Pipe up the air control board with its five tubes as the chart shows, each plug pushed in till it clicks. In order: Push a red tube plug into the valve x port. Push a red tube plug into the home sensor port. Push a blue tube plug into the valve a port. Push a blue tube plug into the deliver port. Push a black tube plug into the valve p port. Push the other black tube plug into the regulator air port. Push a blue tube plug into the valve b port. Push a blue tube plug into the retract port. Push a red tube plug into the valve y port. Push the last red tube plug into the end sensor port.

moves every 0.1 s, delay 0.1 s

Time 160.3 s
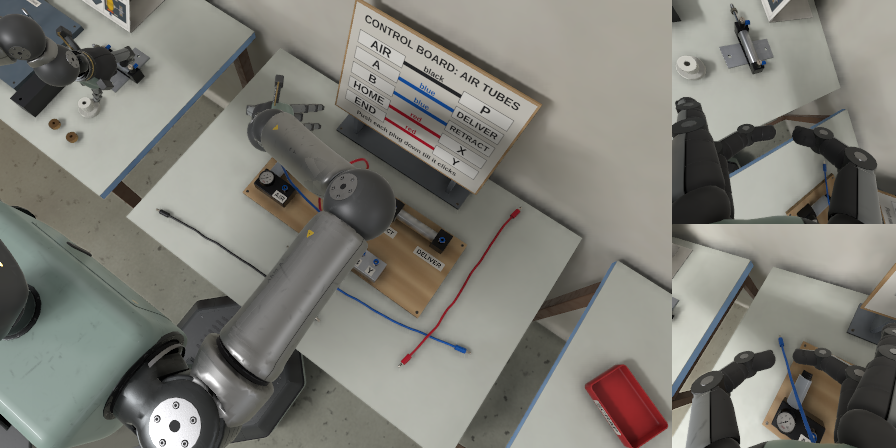C572 R454755398496577563600502504018t500482629i523602629m500517631r477601631e498651303 L366733418507582557584465541017t500518629i523405635m500484631r477405635e290661363

R484551509497482482500
R486550510497486486500e467539518
R490544510498491492500e475542511
R495534509499496496500
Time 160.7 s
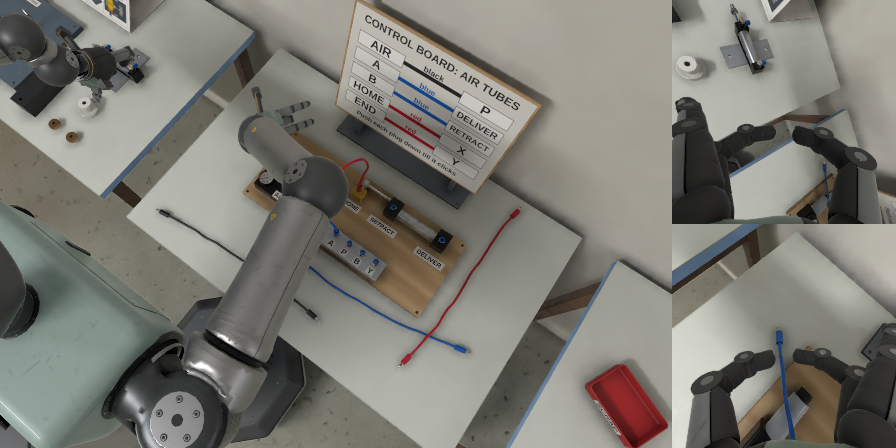C572 R448774402499580560597485522018t500482629i523602629m500517631r477601631e484666311 L366733418507582557584465541017t500518629i523405635m500484631r477405635e290661363

R499523507
R501513505
R501505501501500500500
R500500499
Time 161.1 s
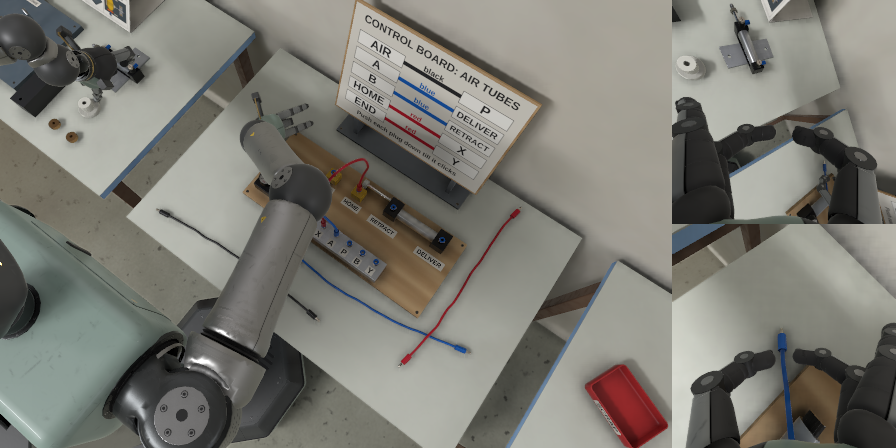C572 R448782405499580560596484523018t500482629i523602629m500517631r477601631e479673312 L366733418507582557584465541017t500518629i523405635m500484631r477405635e290661363

R500499498
hold
hold
R500507502499500500500e495513499
R499516504e493526497
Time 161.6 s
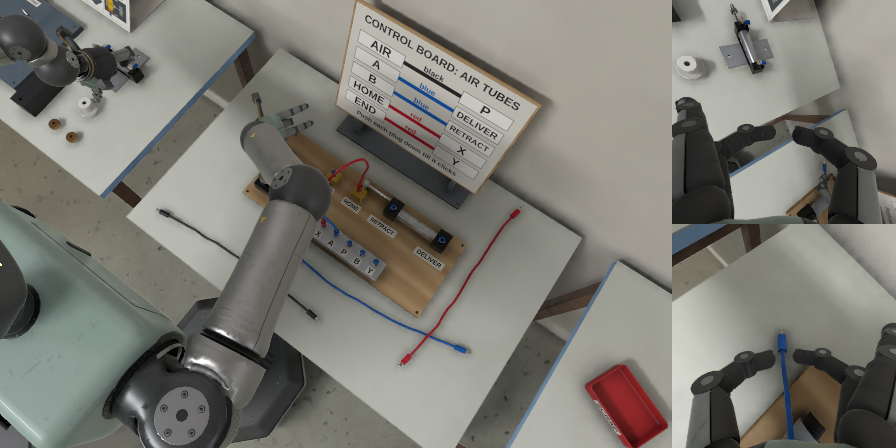C572 R448783405499580559596484523018t500482629i523602629m500517631r477601631e479675312 L366733417507582557584465541017t500518629i523405635m500484631r477405635e290661363

R500518505e490524497
R501515505500500501500
R501510505
R501507502
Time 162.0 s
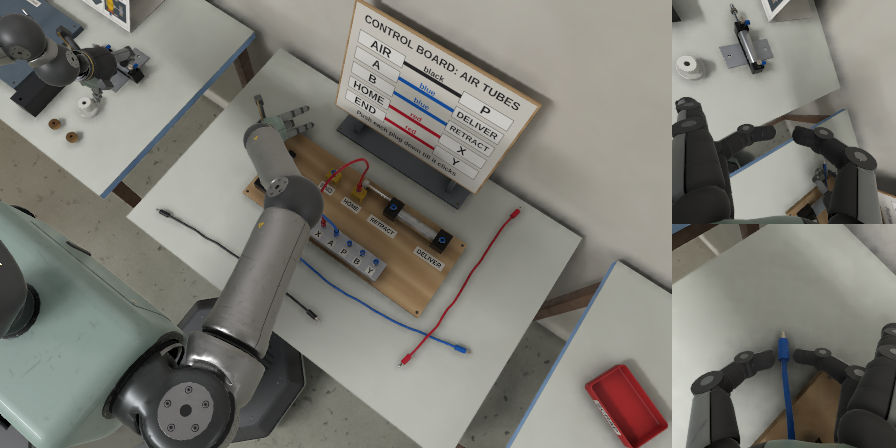C572 R448790408498581559596485523018t500482629i523602629m500517631r477601631e475683312 L366733418507582557584465541017t500518629i523405635m500484631r477405635e290661363

R500503500
hold
hold
hold
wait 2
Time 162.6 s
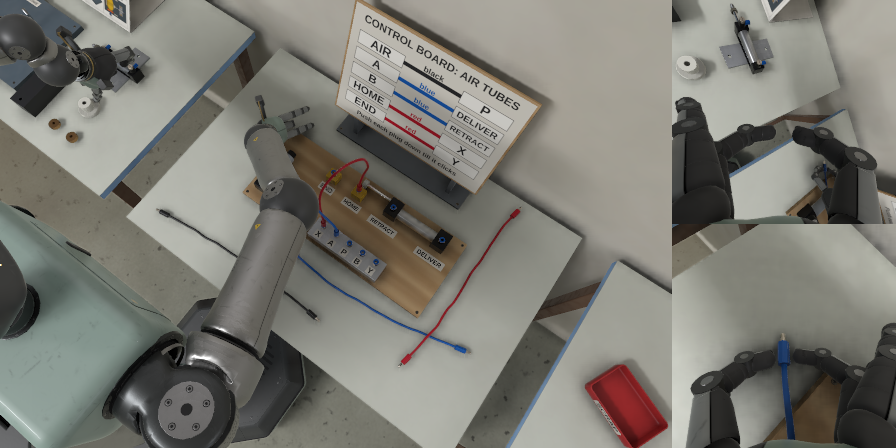C572 R448791409498581559596485523018t500482629i523602629m500517631r477601631e474684312 L366733417507582557584465541017t500518629i523405635m500484631r477405635e290661363

R501498498
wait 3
Rt500503500m500496500r500502498
Rt500505500m500495500
Rm500495500
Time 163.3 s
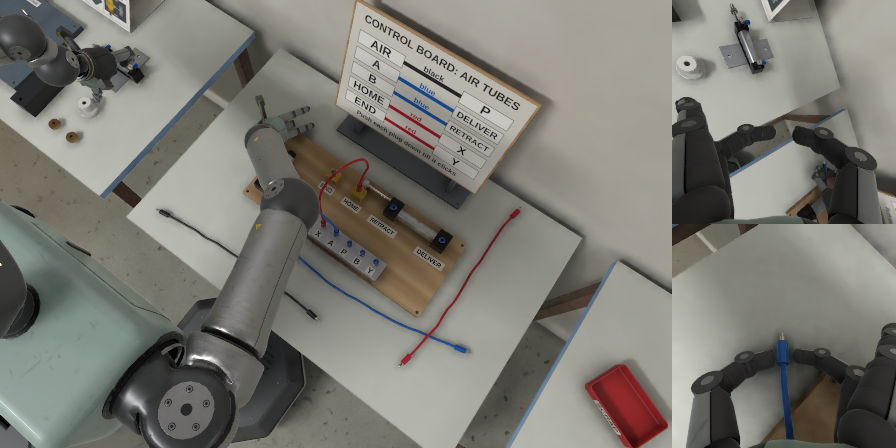C572 R448791409498581559596485523013t500483629i523602629m500514631r477600631e474684312 L366733418507582557584465541017t500518629i523405635m500484631r477405635e290661363

Rt500504500m500495500
Rt500499500m500499500
Rt500503497i500498502m500491495r500501499
Rt500509493i500494505m500483488r500498501
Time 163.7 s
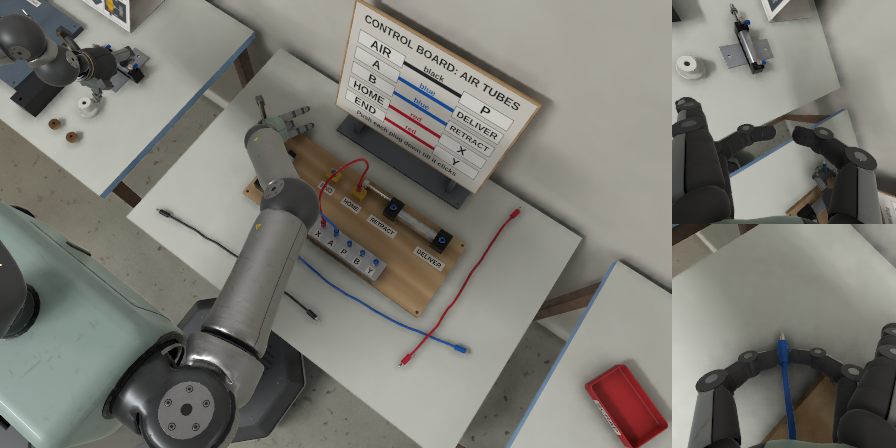C572 R448791409498581559596485523008t500485628i523602630m500511630r477599632e474684312 L366733417507582557584465541017t500518629i523405635m500484631r477405635e290661363

Rt500514491m500478484r500495504
Rt500513492i500494505m500480486r500494505
Rt500514492i500494505m500479486r500495503
Ri500493505r500497502
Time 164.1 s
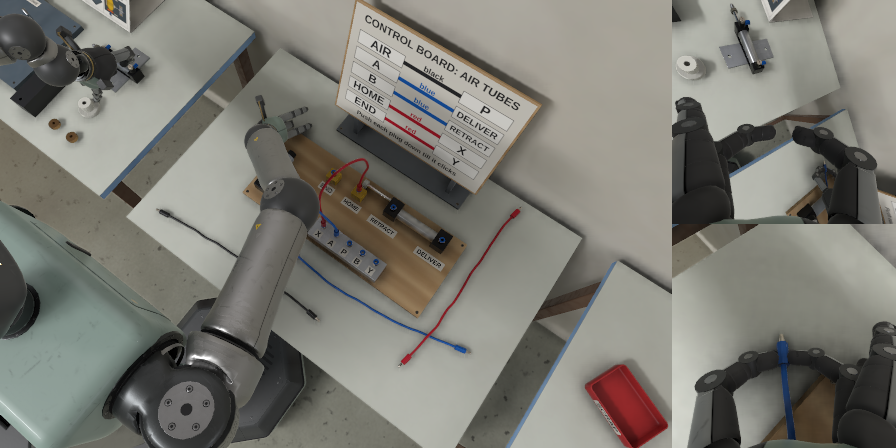C572 R448791409498581559596485523006t500486628i523595636m500511630r477591639e474684312 L366733418507582557584465541017t500518629i523405635m500484631r477405635e290661363

Ri500493505r500498502
Rr500494503
R501497498i500494503m500478485r500496503
R501495497r500499501
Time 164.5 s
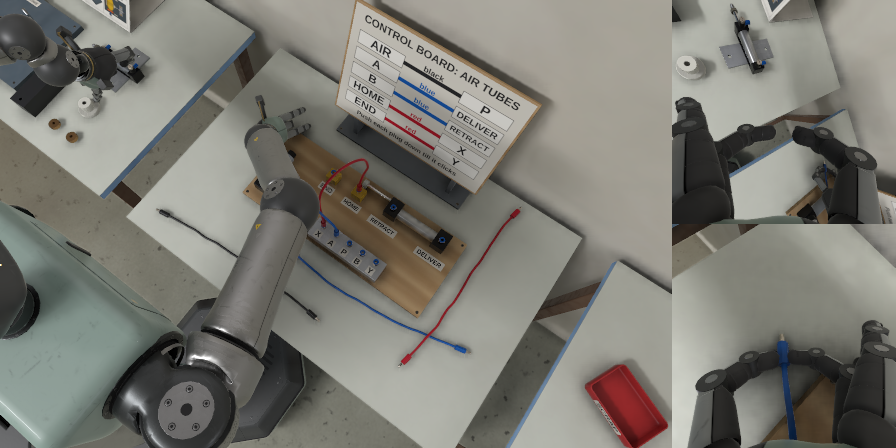C572 R448791409498581559596485523006t500487628i523588640m500511630r477585642e474684312 L366733418507582557584465541017t500518629i523405635m500484631r477405635e290661363

R501490496
R500485495i500494503
R503476493i500494503
R510466490
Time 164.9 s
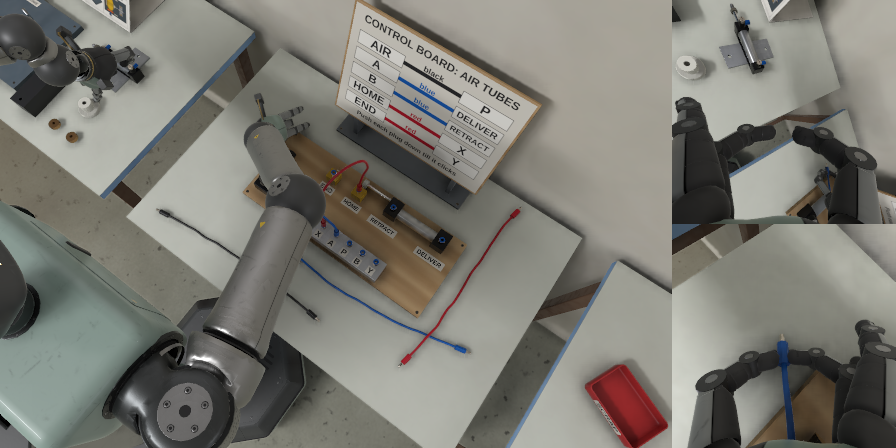C572 R449784407499581559596485523006t500487628i523582643m500511630r477587641e479678312 L366733418507582557584465541017t500518629i523405635m500484631r477405635e290661363

R517457487i500496502
R525450483
R530445482499502503500
R532445482498506507500
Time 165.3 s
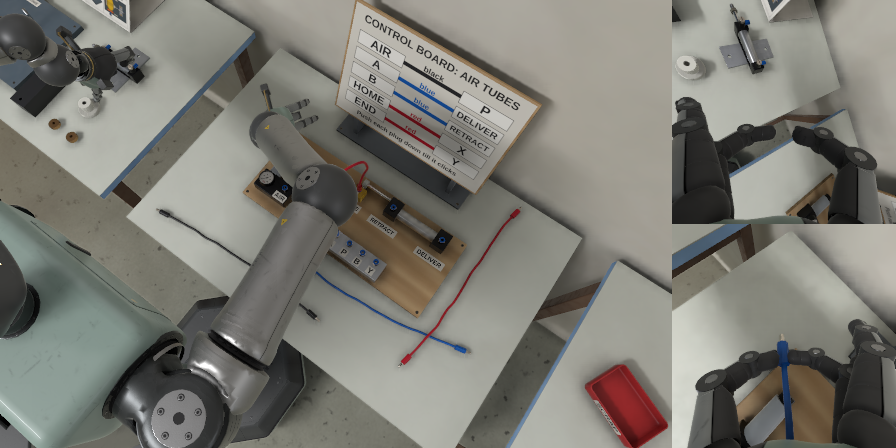C572 R459764401498581559597486522006t500487628i523578645m500511630r477587641e494660306 L366733418507582557584465541017t500518629i523405635m500484631r477405635e290661363

R533445482497511512500
R533447482496517517500
R534449482495521519500
R537450482494523520500
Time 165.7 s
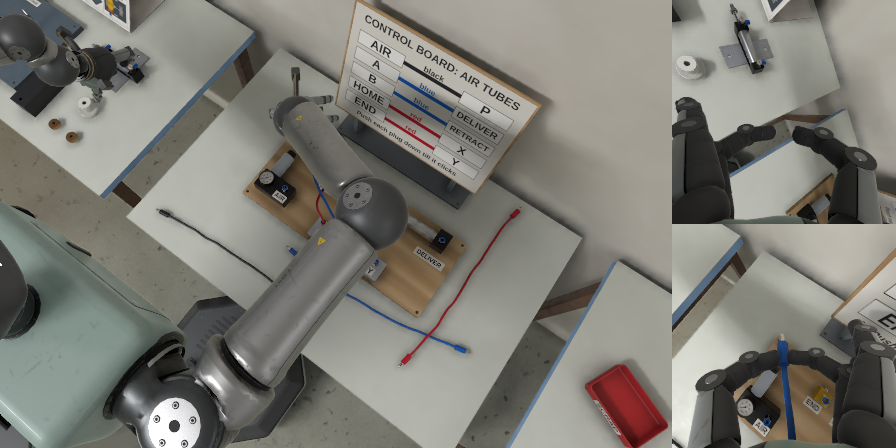C572 R473741394493583556600509499006t500487628i523578645m500511630r477587641e509647293 L366733417507582557584465541017t500518629i523405635m500484631r477405635e290661363

R539453481493523521500
R543455479493523521500
R546459477492524520500
R548465477492523519500
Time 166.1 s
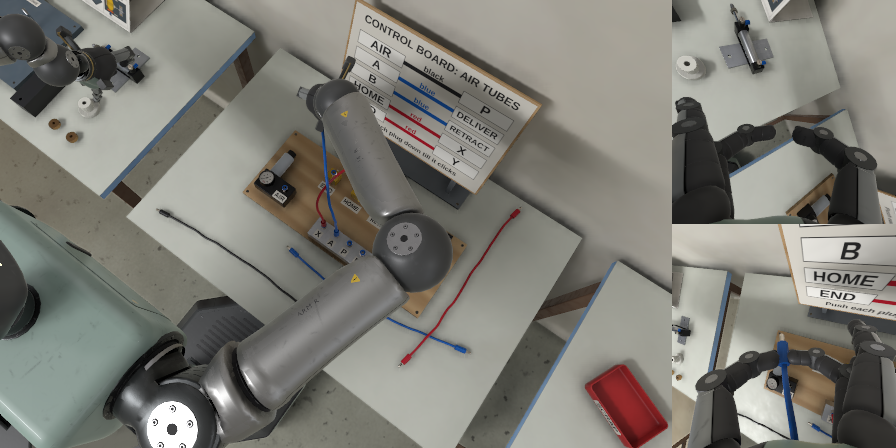C572 R494720384486586550583538458006t500487628i523578645m500511630r477587641e520641278 L367733417507582557584465541017t500518629i523405635m500484631r477405635e290661363

R551471477492523519500
R555477475491524518500
R557486474490524517500
R556494473490524517500
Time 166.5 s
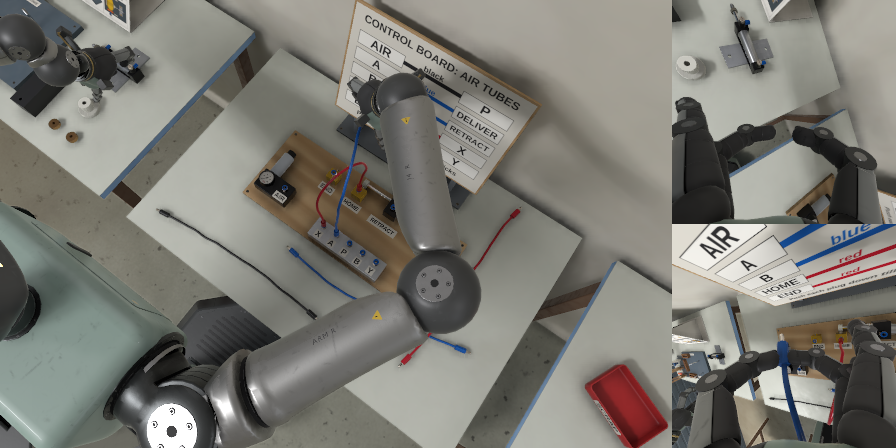C572 R515712375480587545555548431006t500487628i523578645m500511630r477587641e525640267 L366733417507582557584465541017t500518629i523405635m500484631r477405635e290661363

R554503469490524517500
R550512465489524516500
R545521462488524515500
R539528460488524515500
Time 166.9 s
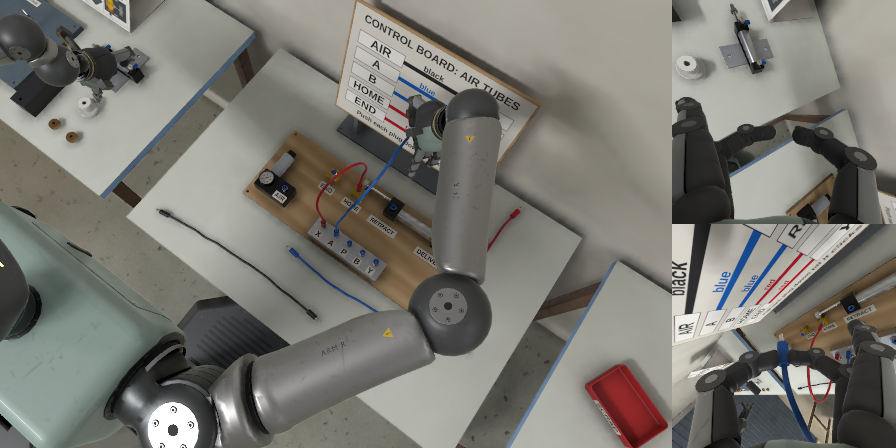C572 R539718358473588538508541409006t500487628i523578645m500511630r477587641e528644261 L367733417507582557584465541017t500518629i523405635m500484631r477405635e290661363

R532536459488524515500
R526541459487525514500
R521544460487524513500
R517545460486524512500
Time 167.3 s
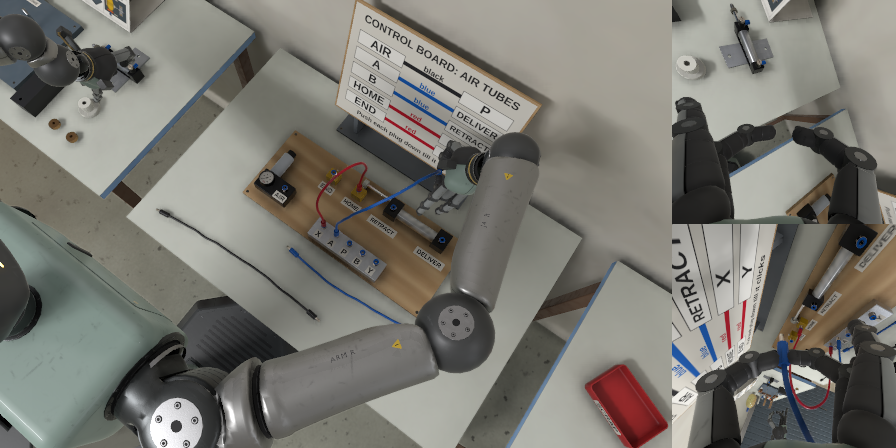C572 R549734343467589533471524407006t500487628i523578645m500511630r477587641e531654257 L367733417507582557584465541017t500518629i523405635m500484631r477405635e290661363

R515547461487523511500
R514547463488520510500
R512544468491514507500
R509539477495508504500
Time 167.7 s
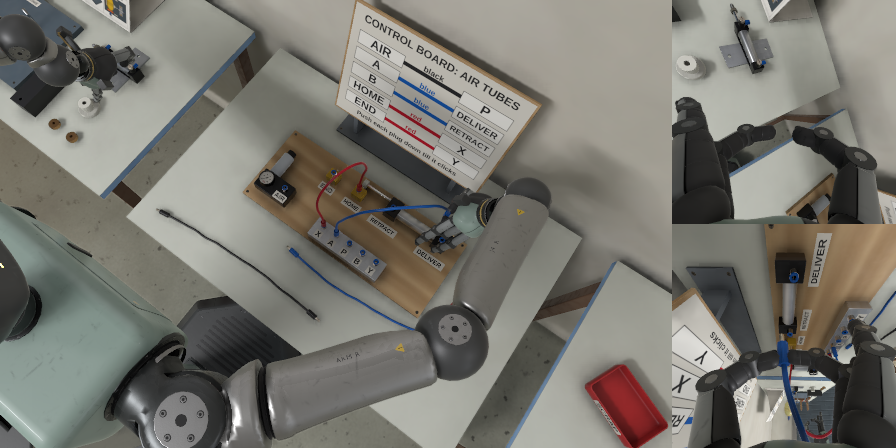C572 R555755327463589527443501418006t500487628i523578645m500511630r477587641e532665256 L367733417507582557584465541017t500518629i523405635m500484631r477405635e290661363

R505530486
R501521493
R499514497
R499509499
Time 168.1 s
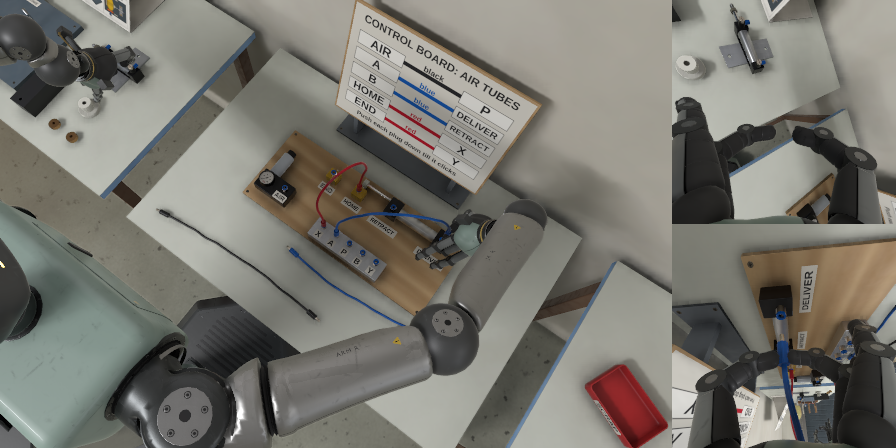C572 R557765324462589527441499420006t500487628i523578645m500511630r477587641e531671257 L367733417507582557584465541017t500518629i523405635m500484631r477405635e290661363

R499505499
hold
R499499499500501500500
hold
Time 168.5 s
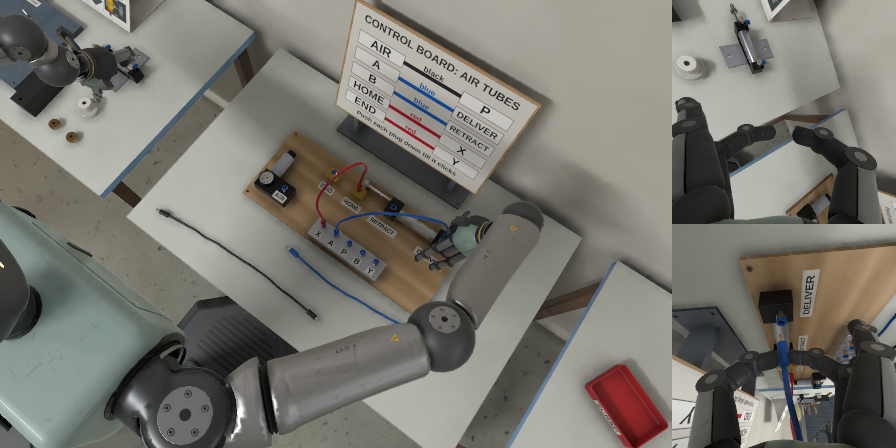C572 R557767324463589527440499420006t500487628i523578645m500511630r477587641e530672258 L367733417507582557584465541017t500518629i523405635m500484631r477405635e290661363

hold
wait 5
R498499499
hold
hold
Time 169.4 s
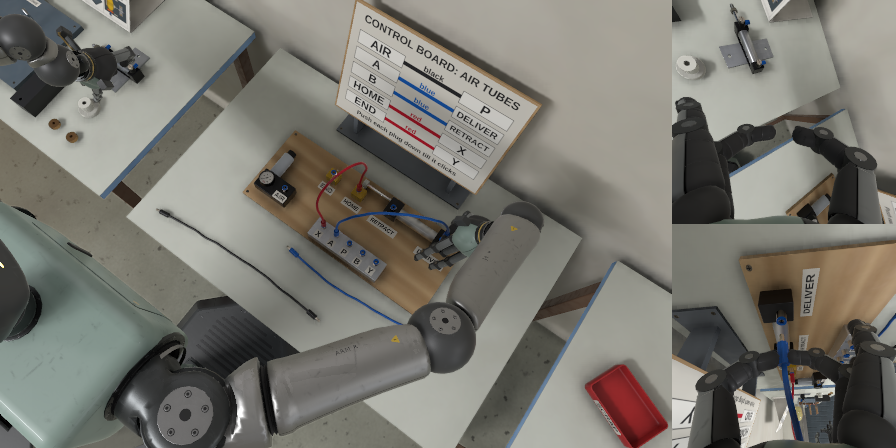C572 R556767324463589527440499420006t500487628i523578645m500511630r477587641e530672257 L367733417507582557584465541017t500518629i523405635m500484631r477405635e290661363

hold
R498506498498500501500
R499510499496500502500
R499509500
R499506500
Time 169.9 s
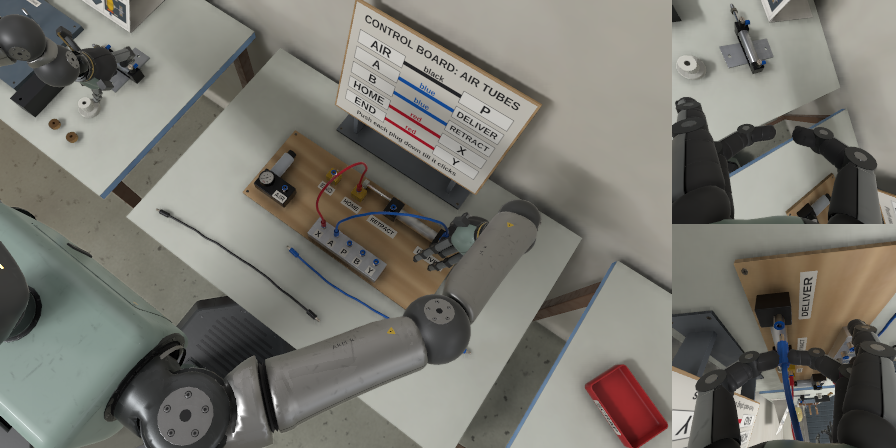C572 R556770324461589524440495420006t500487628i523578645m500511630r477587641e527674264 L367733417507582557584465541017t500518629i523405635m500484631r477405635e290661363

R499505498
R499504497
R499505497
R499505498
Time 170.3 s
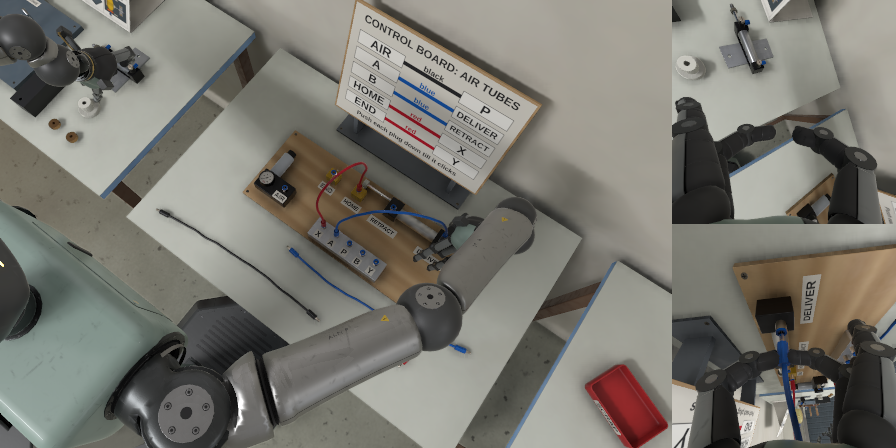C572 R556773324461589524440495420006t500487628i523578645m500511630r477587641e527676265 L367733417507582557584465541017t500518629i523405635m500484631r477405635e290661363

hold
hold
hold
hold
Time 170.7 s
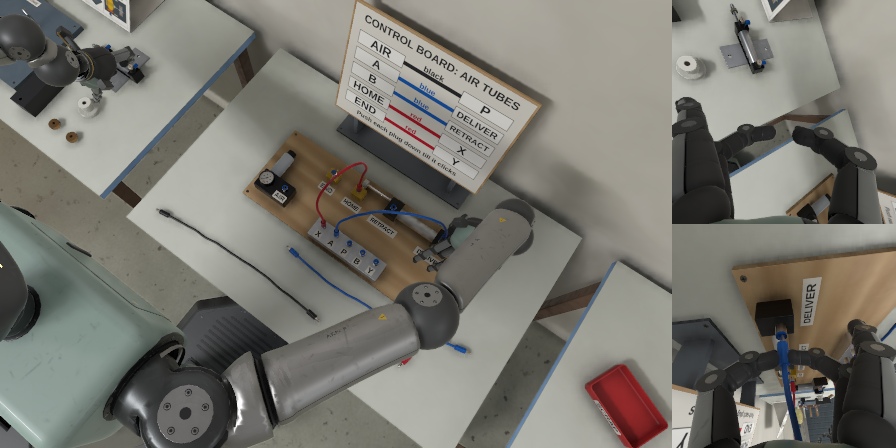C572 R556773324461589524440495420006t500487628i523578645m500511630r477587641e526676266 L366733417507582557584465541017t500518629i523405635m500484631r477405635e290661363

R498504498
R498507497
R498508497
R498508497
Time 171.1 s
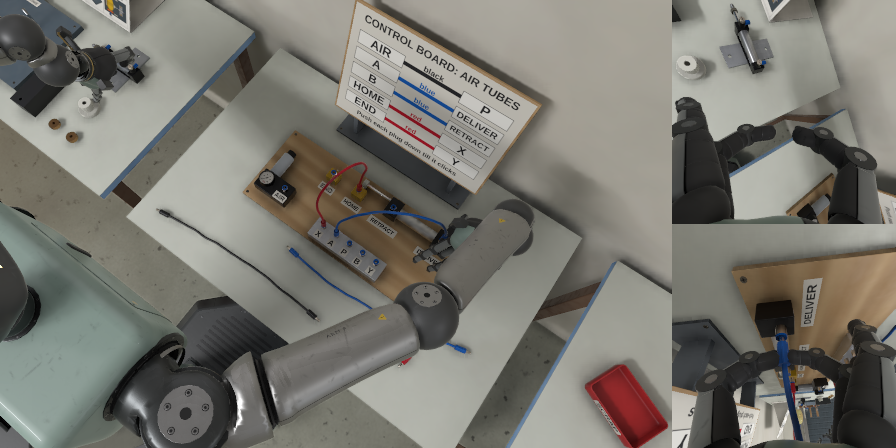C572 R556774324461589524440496420006t500487628i523578645m500511630r477587641e526677266 L366733417507582557584465541017t500518629i523405635m500484631r477405635e290661363

R498510497
R498512497
hold
hold
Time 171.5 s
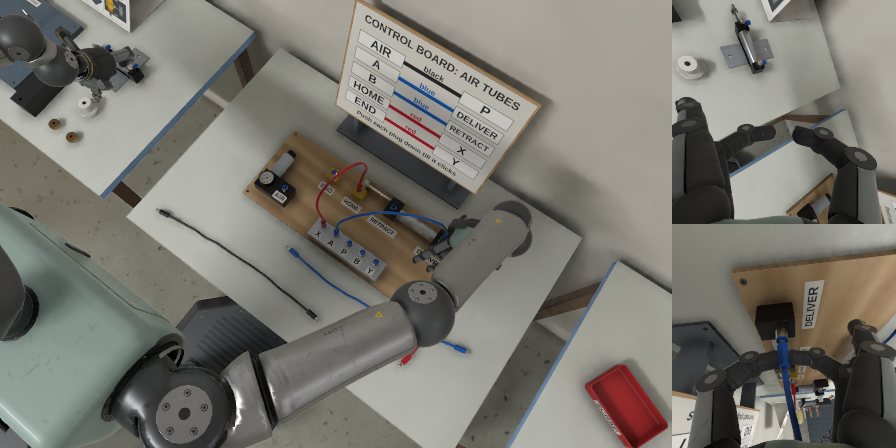C572 R556775324461589525440496420007t500487627i523578645m500511630r477587641e525678267 L366733417507582557584465541017t500518629i523405635m500484631r477405635e290661363

hold
hold
R498504497
R498502497
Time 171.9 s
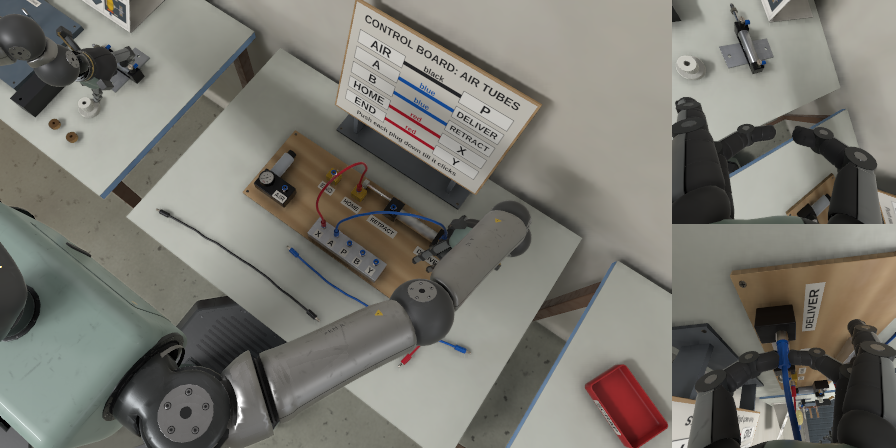C572 R556776324461589524440496420007t500487627i523578645m500511630r477587641e525678267 L366733417507582557584465541017t500518629i523405635m500484631r477405635e290661363

R498500497
R498499497
R498498497
hold
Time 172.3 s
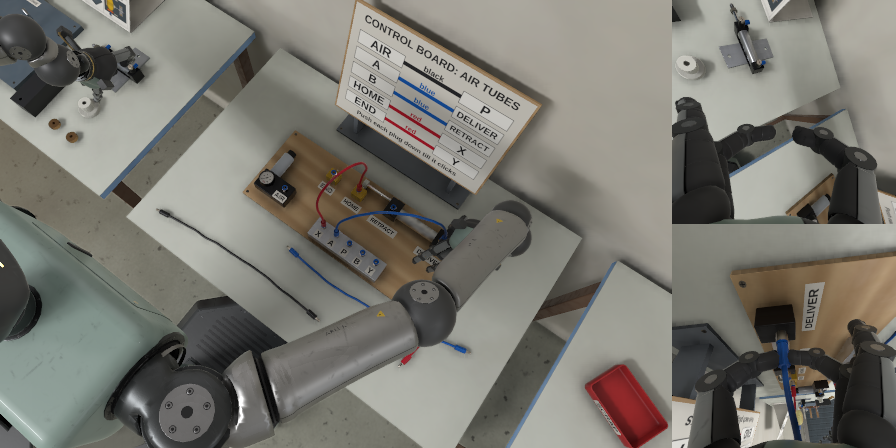C572 R556776324461589524440495420006t500487628i523578645m500511630r477587641e526677267 L367733417507582557584465541017t500518629i523405635m500484631r477405635e290661363

R498499498
hold
Rt500511493m500483489r500501499
Rt500504498m500494497
Rt500499500m500499500r500501500
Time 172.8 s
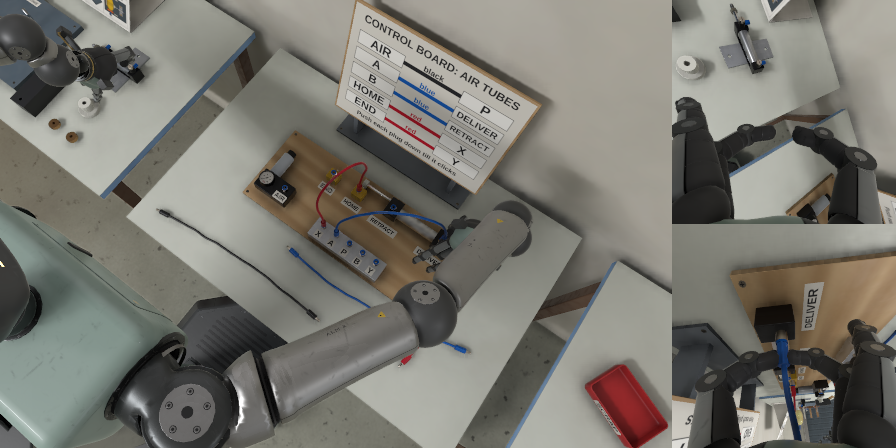C572 R556776324461589524440495420006t500486628i523578645m500510630r477586642e526677267 L367733417507582557584465541017t500518629i523405635m500484631r477405635e290661363

Rm500501500r500502499
Rt500499500
Rt500499500m500501500
Rt500497500m500503500
Rt500496500m500504500
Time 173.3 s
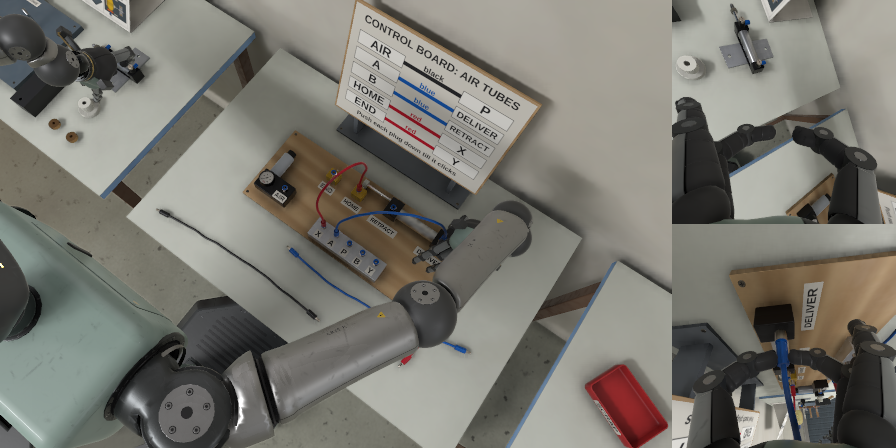C572 R556776324461589524440495420010t500484628i523578645m500512630r477588641e526677267 L367733417507582557584465541017t500518629i523405635m500484631r477405635e290661363

Rt500495500
Rt500498500i500503499r500502499
Rt500500501i500513493r500507495
Ri500516491m500501500r500506496
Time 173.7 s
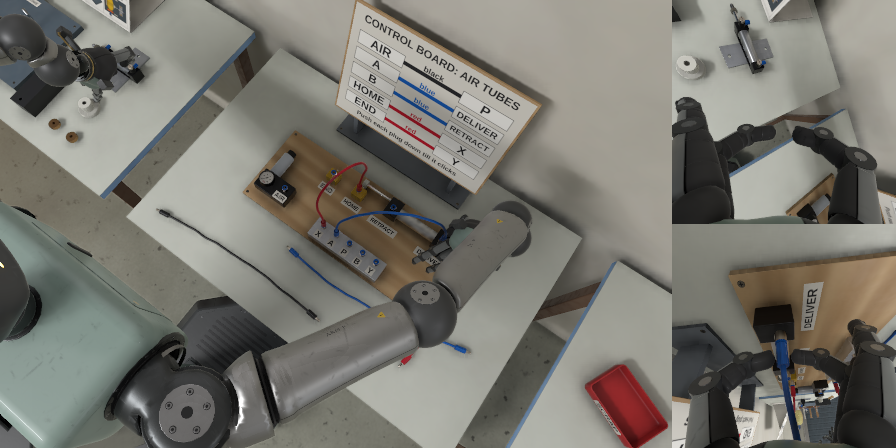C572 R556776324461589524440495420017t500480628i523579645m500516630r477588641e526678267 L367733417507582557584465541017t500518629i523405635m500484631r477405635e290661363

Ri500514492r500510492
Rt500501500i500512491r500507495
Ri500508494
R499498498i500504497r500504497
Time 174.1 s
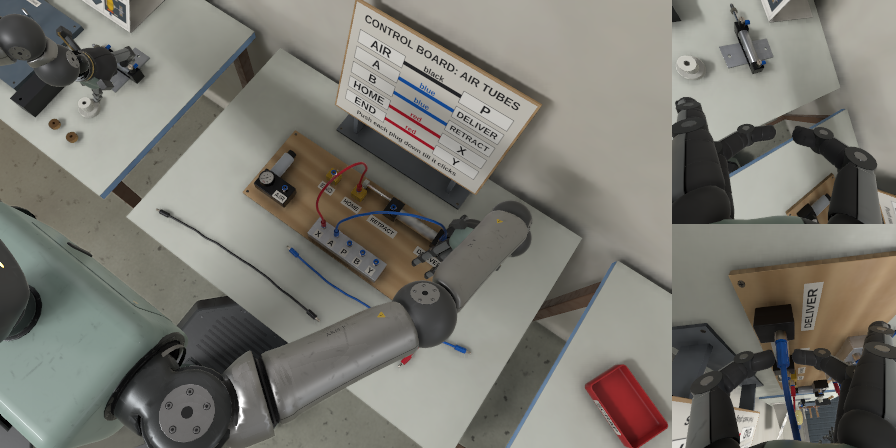C572 R556776324461589524440495420017t500481629i523596635m500516630r477595636e526678267 L367733417507582557584465541017t500518629i523405635m500484631r477405635e290661363

R501495497r500505496
R503491496i500504497r500505495
R505484492i500504496
R505477487r500503497
